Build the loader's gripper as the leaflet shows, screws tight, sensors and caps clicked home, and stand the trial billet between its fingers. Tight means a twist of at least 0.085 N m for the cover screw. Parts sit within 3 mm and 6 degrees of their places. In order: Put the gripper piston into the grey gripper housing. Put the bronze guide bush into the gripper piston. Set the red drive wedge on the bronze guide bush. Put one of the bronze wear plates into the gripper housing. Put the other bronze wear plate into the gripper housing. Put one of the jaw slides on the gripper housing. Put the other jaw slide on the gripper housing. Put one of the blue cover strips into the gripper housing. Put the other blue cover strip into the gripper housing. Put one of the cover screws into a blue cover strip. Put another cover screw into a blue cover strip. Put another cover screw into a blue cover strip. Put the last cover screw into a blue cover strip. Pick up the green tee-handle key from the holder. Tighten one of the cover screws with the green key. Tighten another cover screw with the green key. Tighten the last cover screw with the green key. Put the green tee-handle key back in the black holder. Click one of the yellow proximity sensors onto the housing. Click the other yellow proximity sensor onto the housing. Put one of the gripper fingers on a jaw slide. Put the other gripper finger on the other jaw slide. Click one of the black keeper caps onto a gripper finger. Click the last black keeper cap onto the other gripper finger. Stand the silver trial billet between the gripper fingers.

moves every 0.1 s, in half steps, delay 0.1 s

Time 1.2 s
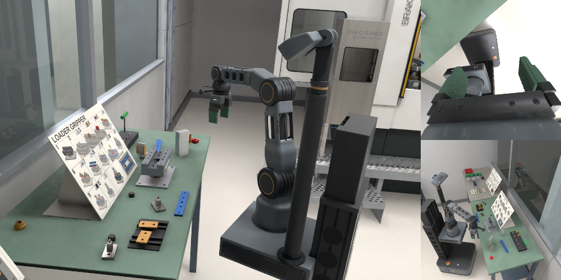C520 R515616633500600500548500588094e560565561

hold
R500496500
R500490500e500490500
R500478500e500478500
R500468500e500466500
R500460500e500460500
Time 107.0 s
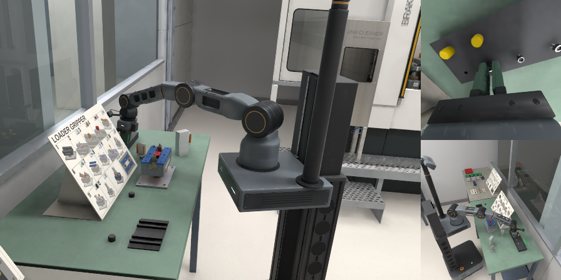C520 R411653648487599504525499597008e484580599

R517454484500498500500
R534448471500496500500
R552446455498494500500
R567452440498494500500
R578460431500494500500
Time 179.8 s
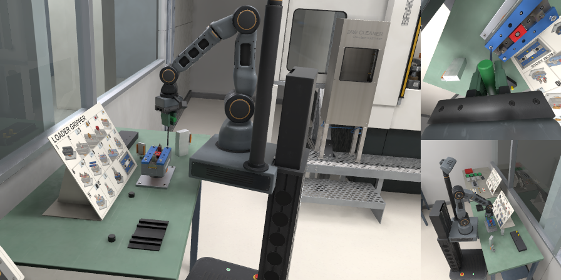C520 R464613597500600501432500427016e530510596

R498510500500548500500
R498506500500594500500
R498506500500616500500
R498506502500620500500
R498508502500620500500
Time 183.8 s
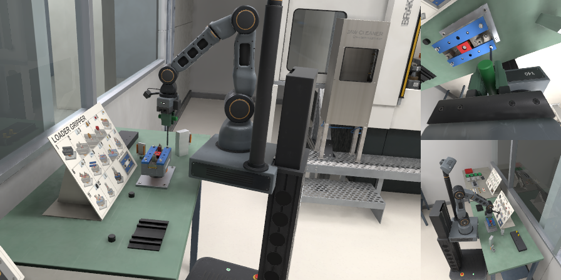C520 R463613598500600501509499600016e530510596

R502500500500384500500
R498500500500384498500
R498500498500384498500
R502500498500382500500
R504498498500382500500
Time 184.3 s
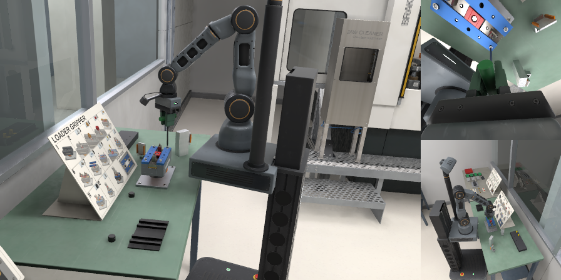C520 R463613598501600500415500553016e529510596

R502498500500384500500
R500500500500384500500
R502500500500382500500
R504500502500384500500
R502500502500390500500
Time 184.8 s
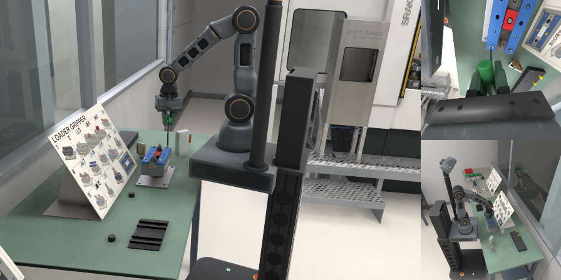C520 R464613598500600501414501449016e530510596

R500500502500432500500
R500500500500476500500
R502500500500496500500
hold
R500500500
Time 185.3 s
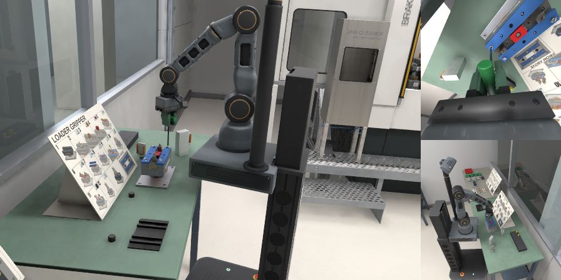C520 R464613598500600501434501425016e531510596

R498508500
R498514498500508500500
R500510498500550500500
R500504498500594500500
R500502500498614500500
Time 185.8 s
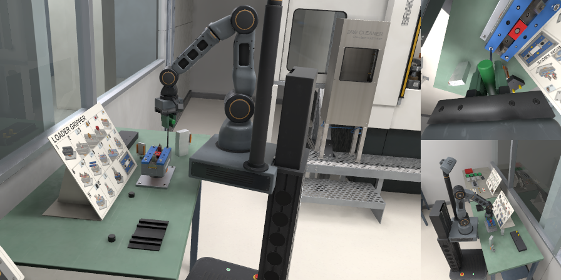C520 R464615597500600501411500454016e529510596

R500502500498618500500
R500500500498620500500
R500500498500618500500
R498500502498618498500
R498500502498618500500
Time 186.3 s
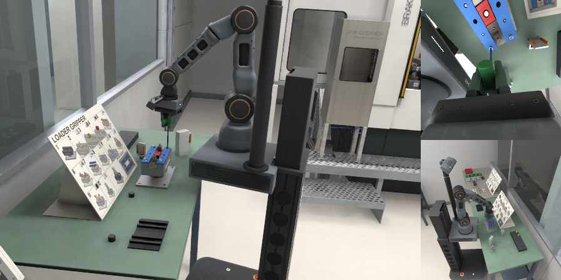C520 R463615598500600501419500559016e528510596

R498500500500620500500
R500500502500618500500
R500500504498618500500
R500500502500620500500
R500500500502620500500
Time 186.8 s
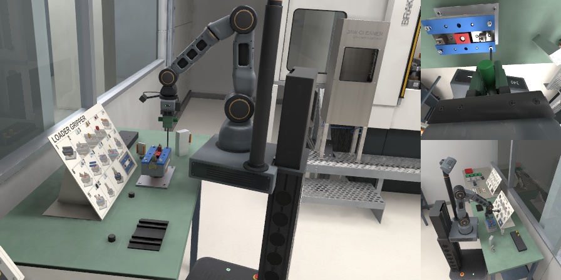C520 R463615598500600500518500598016e528510596

R500500502500618500500
R500500502500618500500
R500500502500618500500
R502500502500620500500
R504500502500620502500
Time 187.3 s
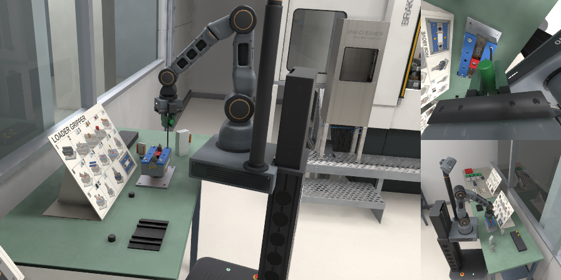C520 R463615598501600500596499527016e528510596

R502500500502620500500
R502500500502618500500
R502500502500618500500
R502500502500618500500
R502500498502620500500
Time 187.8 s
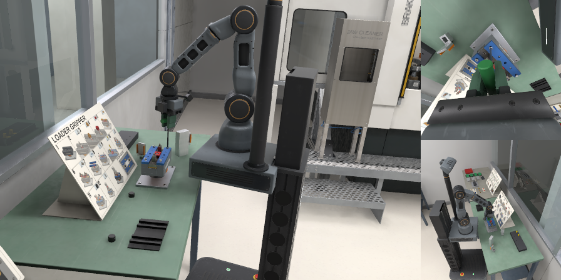C520 R464615598500600500566500425016e529510596

R502500498502608500500
R502490500500560500500
R500482502500502498500
R500488502500444498500
R500500500500404500500
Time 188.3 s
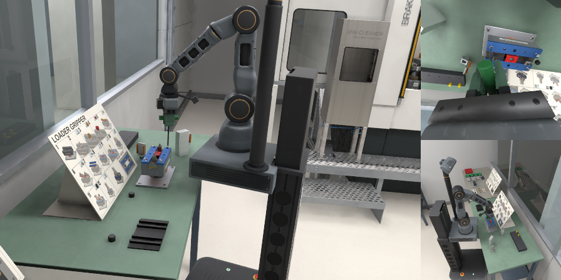C520 R464613598500600501541500409016e530510596

R500502502500388500500
R500500502500384500500
R498500500500384500500
R496500500500384498500
R496500500500384498500
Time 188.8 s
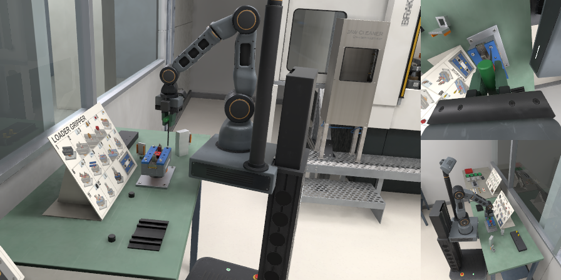C520 R464613598500600501600500494016e530510596

R498500500500384500500
R498500500500384500500
R500498498500384500500
R500500498500384500500
R500500498500382500500
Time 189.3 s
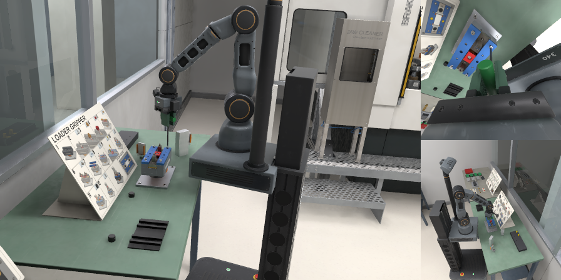C520 R463613598500600501552500586016e530510596

R498500498500382498500
R498500500500384498500
R502500500500382500500
R502498498500382500500
R502498498500384500500
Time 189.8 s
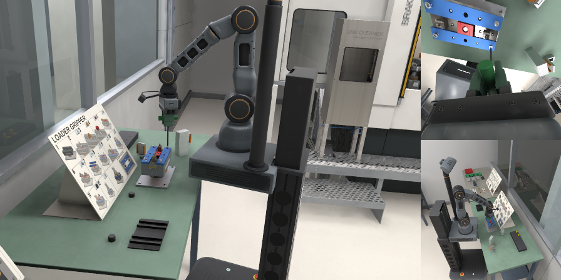C520 R463613598500600500446500584016e529510596

R500500498500384500500
R502500500500384500500
R502500500500382500500
R502500500500382500500
R502500502500382500500
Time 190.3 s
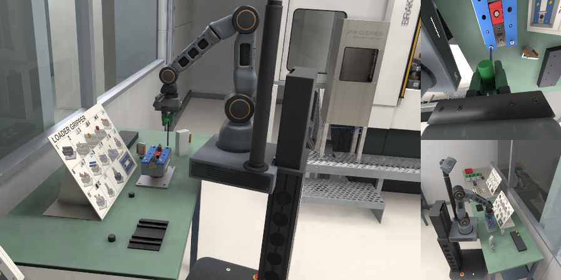C520 R464613597500600500400500490016e530510596

R502500502500384500500
R502500502500392500500
R500500500500432500500
R500498500500476500500
R500498500500496500500
